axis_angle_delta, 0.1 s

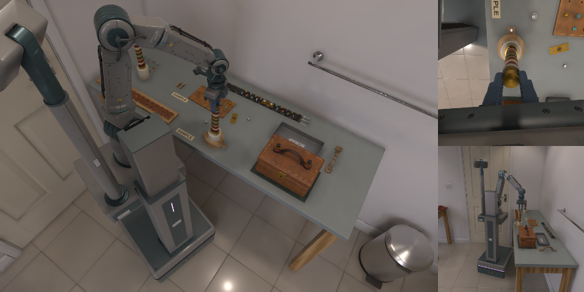R -45 -353 245, -1 0 -100, 39 -92 -1, 24. Base. Camera -650 170 1118, 42 -38 -82, -64 -77 3

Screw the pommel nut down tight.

position: -0.1 0.0 -0.2; rotation: 0.00 0.00 -1.00 29.4; gripper: 1.4
base: 0.0 0.0 0.0
